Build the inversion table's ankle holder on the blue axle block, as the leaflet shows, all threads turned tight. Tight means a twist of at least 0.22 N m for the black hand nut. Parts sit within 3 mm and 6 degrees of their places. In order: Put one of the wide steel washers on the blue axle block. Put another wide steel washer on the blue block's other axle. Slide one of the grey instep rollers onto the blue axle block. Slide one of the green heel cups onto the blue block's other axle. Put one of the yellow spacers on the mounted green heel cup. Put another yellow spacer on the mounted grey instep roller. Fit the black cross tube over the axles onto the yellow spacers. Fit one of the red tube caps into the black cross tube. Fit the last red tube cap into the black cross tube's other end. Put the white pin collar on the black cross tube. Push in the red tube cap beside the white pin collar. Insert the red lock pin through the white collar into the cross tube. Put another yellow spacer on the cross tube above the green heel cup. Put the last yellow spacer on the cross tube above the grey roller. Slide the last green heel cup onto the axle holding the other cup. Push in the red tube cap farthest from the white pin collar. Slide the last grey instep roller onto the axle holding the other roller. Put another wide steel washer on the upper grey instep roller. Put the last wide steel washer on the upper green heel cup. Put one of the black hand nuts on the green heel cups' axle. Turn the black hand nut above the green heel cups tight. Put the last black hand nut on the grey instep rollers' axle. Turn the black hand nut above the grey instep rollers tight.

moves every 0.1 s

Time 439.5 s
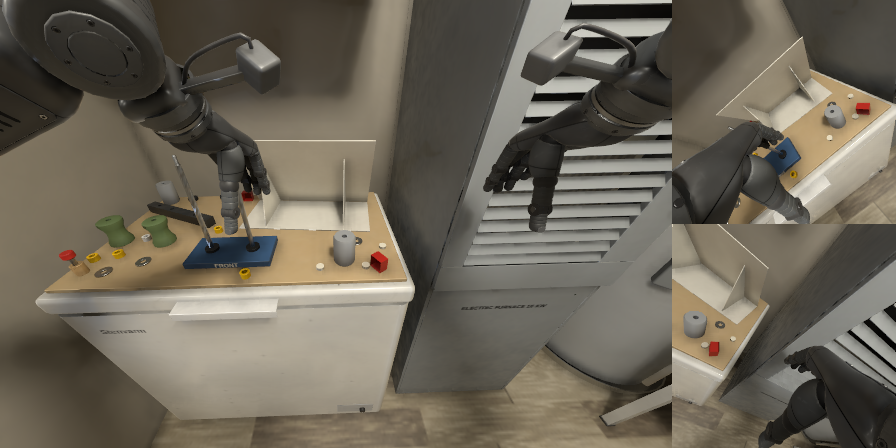C534 R564540324500600500509500600096t515488623i521606624m504606625r487607622l472604602e618530259 L465541325500600500492500400096t515512623i521394624m504394625r487393622l472396602e392523280 E505524

R500499499 L500499499
R500497498 L500497498
R500492498e499497501 L500492498e502500503
R499485497501500500500e498493502 L499486497501500500500e503498505
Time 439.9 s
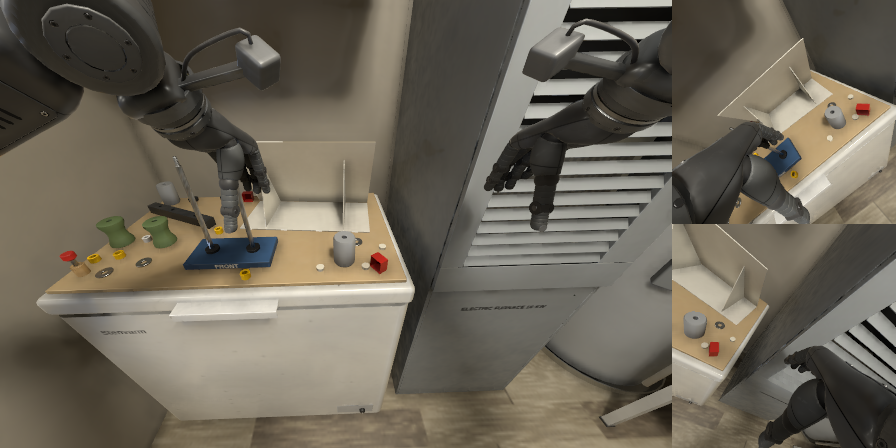C533 R564539324500600500509500600096t515488623i521606624m504606625r487607622l472604602e618531260 L465540326500600500492500400096t515512623i521394624m504394625r487393622l472396602e393524281 E505524

R499480497e497487500 L499481497e503493504
R499477497e497481498 L500477497e504487501
R500474498e495480499 L500474498e505485501
R500471500e494478500 L500471499e506483501
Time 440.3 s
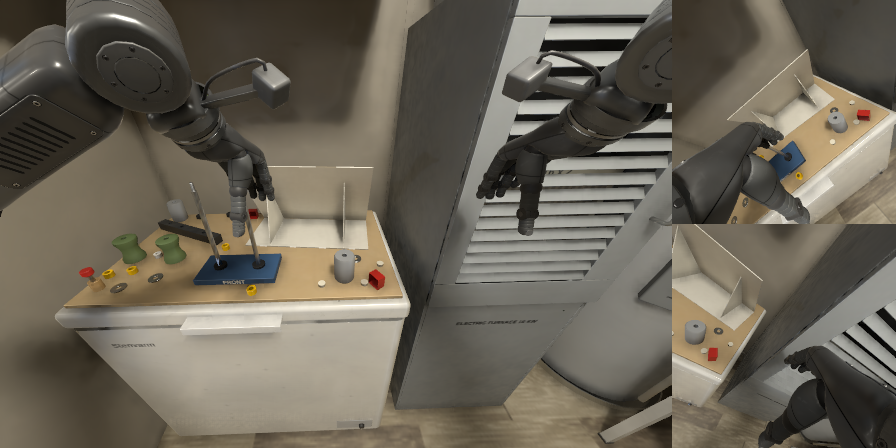C531 R564540329500600501509499600096t515488623i521606624m504606625r487607622l472604602e617533265 L466541331500600501491501400096t515512623i521394624m504394625r487393622l472396602e395529288 E505524

R500475500e496478498 L499475500e504483500
R499477499e497478497 L500476500e503482499
R499475499e497477497 L499476499e503481498
R500476499e497478497 L500476499e503482498
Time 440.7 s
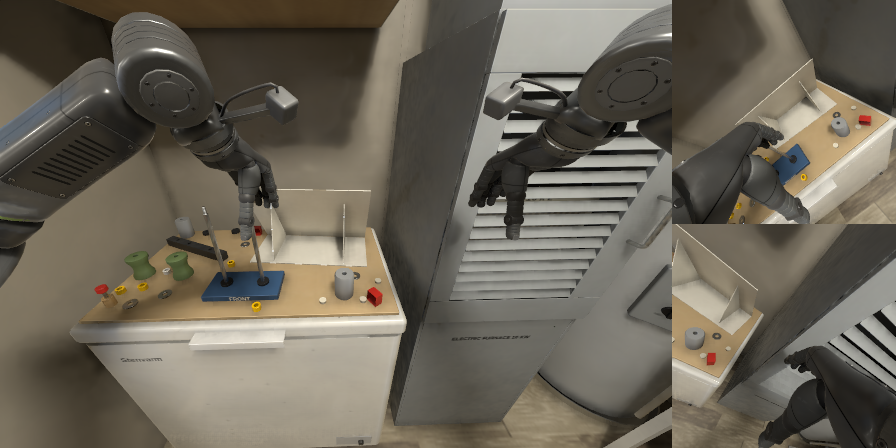C528 R565541336500600501509499600096t515488623i521606624m504606625r487607622l472604602e616537271 L466542338500600500491500400096t515512623i521394624m504394625r487393622l472396602e397534294 E505524

R500480499e498481497 L500480500e503484499
R500483500e498483498 L500482500e502486499
R499481500e498482499 L500481499e502486499
R499479499e498481499 L500479499e502484499
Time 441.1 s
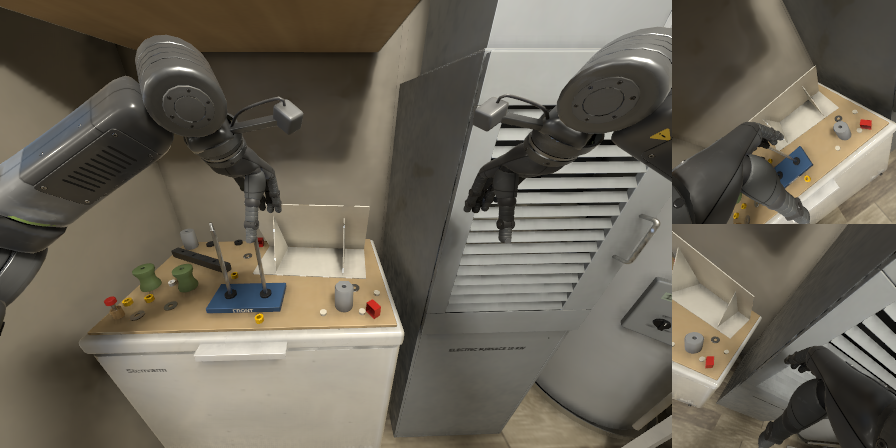C526 R565543340500600501509499600096t515488623i521606624m504606625r487607622l472604602e615538274 L467543342500600500491500400096t515512623i521394624m504394625r487393622l472396602e399536297 E505524

R500477499e498479498 L499478499e502483499
R500479499e498480498 L499480499e502484500
R500481499e499481499 L500481499e502485500
R500479500e498480499 L500479500e503483501
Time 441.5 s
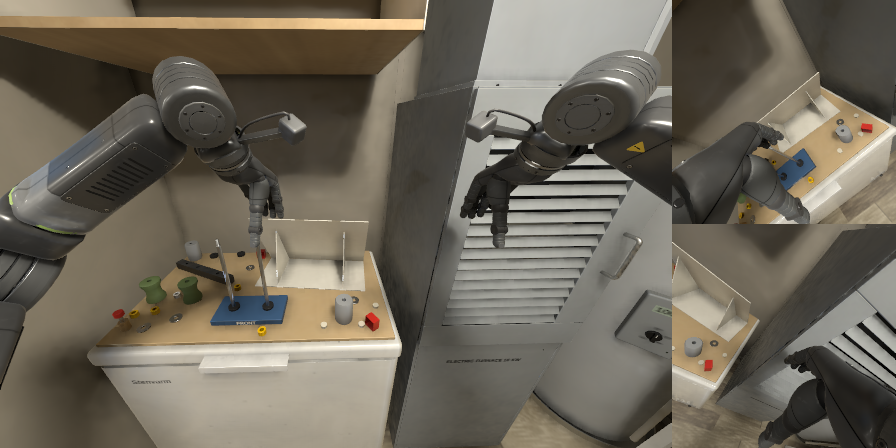C525 R566544344500600501509499600096t515488623i521606624m504606625r487607622l472604602e615539276 L467545345500600500491500400096t515512623i521394624m504394625r487393622l472396602e400539301 E505524

R500478500e498479499 L500478500e503483501
R499479499e498480500 L500479499e503484501
R499480499500500500500e499481500 L500480499e503485502
R500479499e499480500 L499479499e504486503
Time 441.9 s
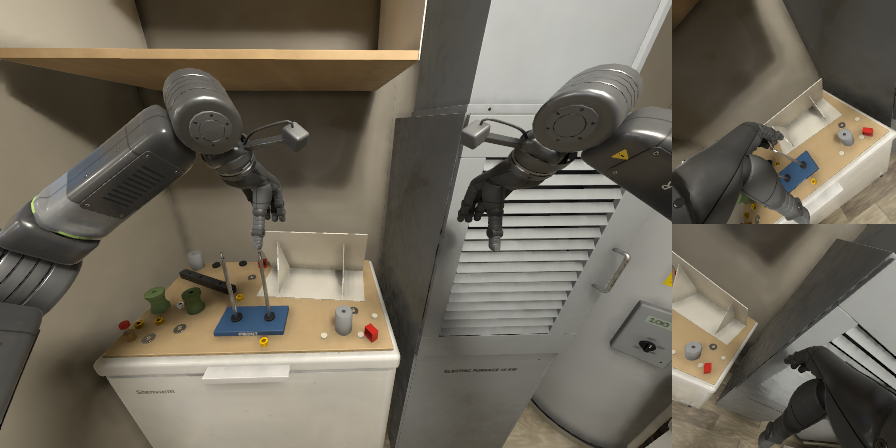C524 R566545346500600500509500600096t515488623i521606624m504606625r487607622l472604602e614541278 L467546348500600501491501400096t515512623i521394624m504394625r487393622l472396602e402542303 E505524

R500481499e499481500 L499481499e504487503
R499485499e500485500 L500485499e503490503
R499490499e500490501 L500491499e504496504
R500494499500500500500 L500495499e504501504
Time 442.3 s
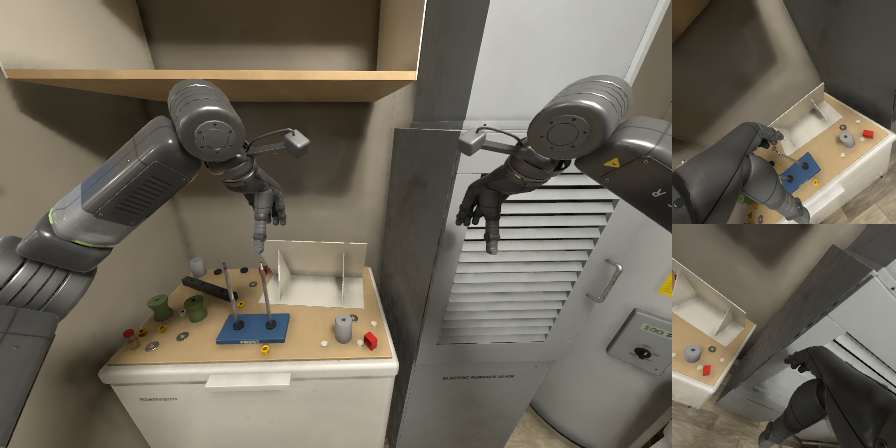C524 R566547347500600501509499600096t515488623i521606624m504606625r487607622l472604602e614541279 L467548349500600500491500400096t515512623i521394624m504394625r487393622l472396602e403545305 E505524

R500499499 L499499499499500500500
hold
hold
hold
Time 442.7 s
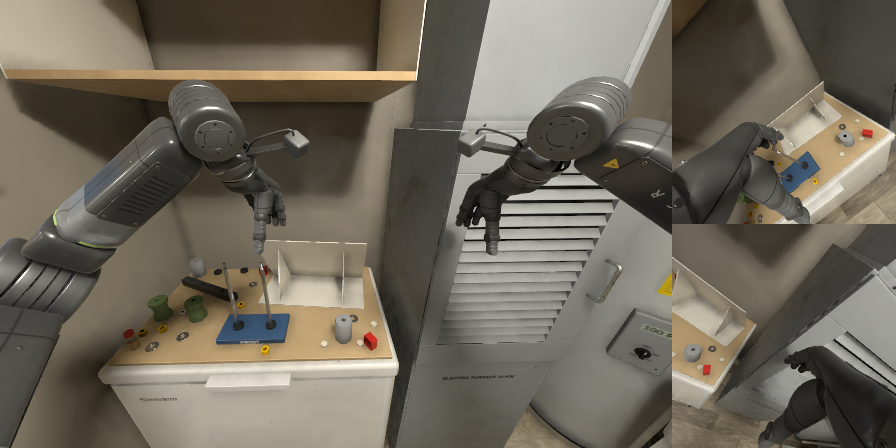C524 R566547347500600500509500600096t515488623i521606624m504606625r487607622l472604602e614541278 L467548348500600500491500400096t515512623i521394624m504394625r487393622l472396602e404546306 E505524

R487515499498498507500
R475533500496496514500
R471541498494496517500
R471537495493497518500
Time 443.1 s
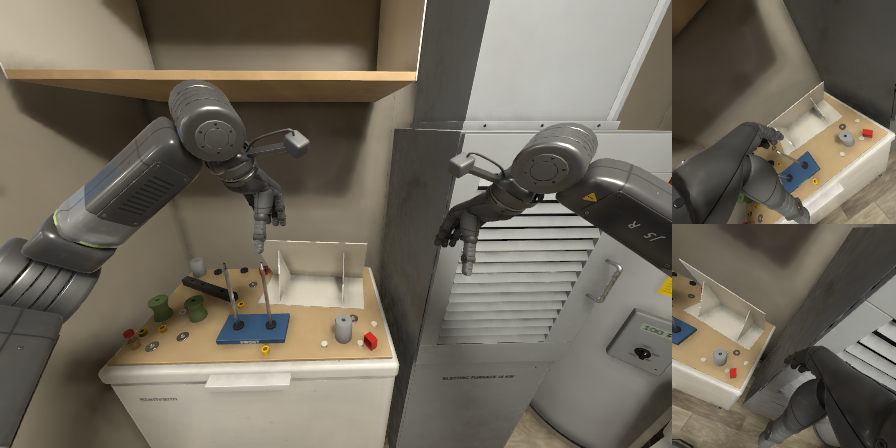C524 R556560346481598493503508600096t515488623i521606624m504606625r487607622l472604602e616548279 L467548349500600500491500400096t515512623i521394624m504394625r487393622l472396602e404546306 E505524

R472533492493498518500
R472531490493498518500
R474528488492499517500
R475525487491500517500
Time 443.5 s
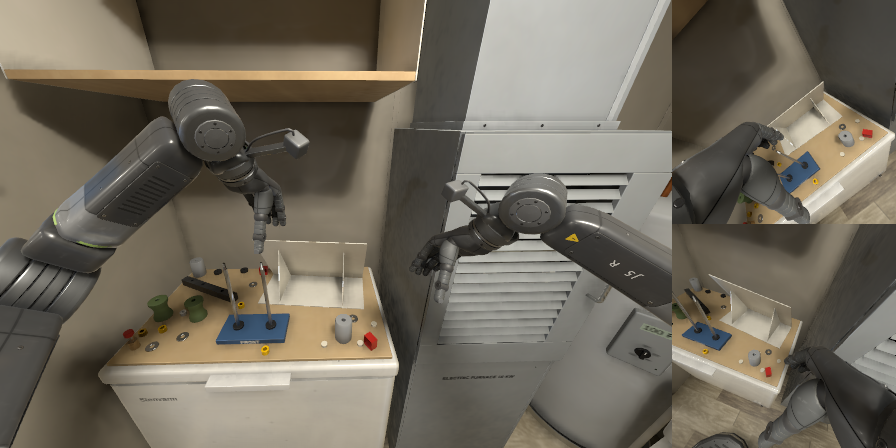C524 R543573342457589482498519598096t515488623i521606624m504606625r487607622l472604602e618559279 L467548348500600500491500400096t515512623i521394624m504394625r487393622l472396602e404546306 E505524

R476523486491501517500
R477521485491501517500
R478518484490501516500
R479517483490502516500
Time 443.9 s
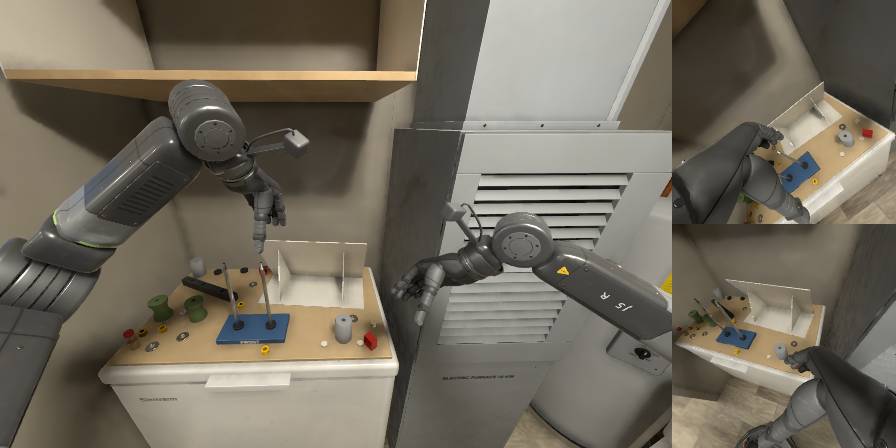C524 R533582336437572471493532595096t515488623i521606624m504606625r487607622l472604602e619568277 L467548348500600500491500400096t515512623i521394624m504394625r487393622l472396602e404546306 E505524

R481515483489503516500
R482513483489503515500
R483510484489503514500
R484510484489504514500
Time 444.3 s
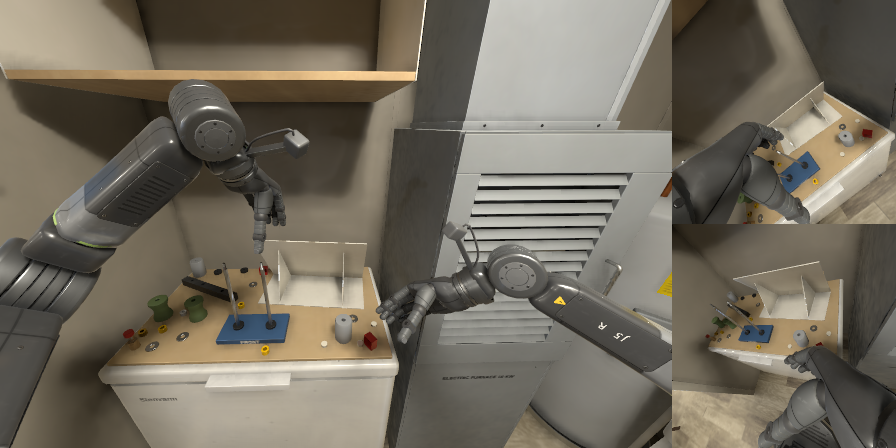C524 R525586329422552465489545589096t515488623i521606624m504606625r487607622l472604602e621575273 L467548348500600500491500400096t515512623i521394624m504394625r487393622l472396602e404546306 E505524

R486508485488504514500
R486507484488504514500
R487506485488505514500
R488505485488505514500
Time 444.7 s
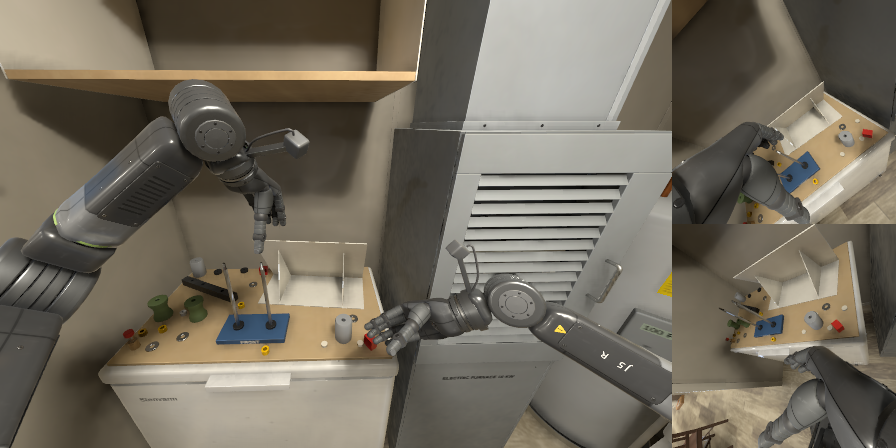C524 R519589323411528463485557581096t515488623i521606624m504606625r487607622l472604602e622581269 L467548348500600500491500400096t515512623i521394624m504394625r487393622l472396602e404546306 E505524

R490504486487505513500
R491504487487505512500
R492503488487506512500
R492502489487506512500
